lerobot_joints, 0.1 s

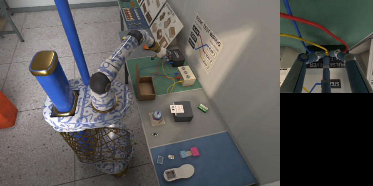R joints -55 71 4 63 105 -36 -132, 551 525 847, 70 12 -71, 22 90 37, 7, tips 0 -13 146, 13 8 146, -5 2 143. Torso joints 585. Base. Camera 208 -567 1808, 6 60 -80, 100 -5 4
{"j1.pos": -55.1, "j2.pos": 70.7, "j3.pos": 4.5, "j4.pos": 63.2, "j5.pos": 104.8, "j6.pos": -36.0, "j7.pos": -132.2, "grip.pos": 5, "thumb_x.pos": 0.0, "thumb_y.pos": -13.4, "thumb_z.pos": 145.6, "index_x.pos": 13.5, "index_y.pos": 8.2, "index_z.pos": 146.0, "middle_x.pos": -5.0, "middle_y.pos": 2.3, "middle_z.pos": 143.3, "t1.pos": 585.3, "forward.pos": 0.0, "left.pos": 0.0, "turn_left.pos": 0.0}

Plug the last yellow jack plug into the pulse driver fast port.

{"j1.pos": -52.7, "j2.pos": 67.1, "j3.pos": 8.9, "j4.pos": 64.6, "j5.pos": 108.9, "j6.pos": -38.2, "j7.pos": -139.0, "grip.pos": 8, "thumb_x.pos": 0.0, "thumb_y.pos": -15.4, "thumb_z.pos": 145.5, "index_x.pos": 14.5, "index_y.pos": 8.2, "index_z.pos": 145.0, "middle_x.pos": -8.0, "middle_y.pos": 4.3, "middle_z.pos": 143.3, "t1.pos": 585.3, "forward.pos": 0.0, "left.pos": 0.0, "turn_left.pos": 0.0}
